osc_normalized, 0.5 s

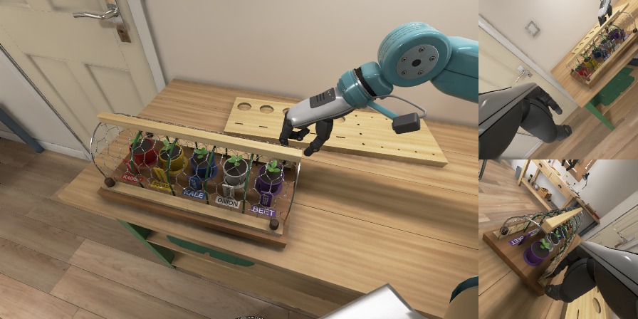R 430 -240 88, 1 1 -100, 51 86 1, 14, tips 15 25 125, 16 66 125, 7 43 74. L 448 382 238, 0 0 -100, -77 64 0, 15, tips 15 -25 124, 15 -68 125, 6 -43 74. Base. Head -20 50. Camera 200 -26 401, 60 -22 -77, -34 -94 0

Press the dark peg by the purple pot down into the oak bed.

[-0.007, 0.002, -0.053, 0.000, 0.000, 0.000, 0.68, 0.000, 0.000, 0.000, -0.006, 0.006, 0.001, 0.000, 0.000, 0.000, 0.000, 0.000, 0.000, 0.000, 0.000, 0.000, 0.68, 0.000, 0.000, 0.000, 0.000, 0.000, 0.000, 0.000, 0.000, 0.000, 0.000, 0.000, 0.000, 0.000, 0.000]
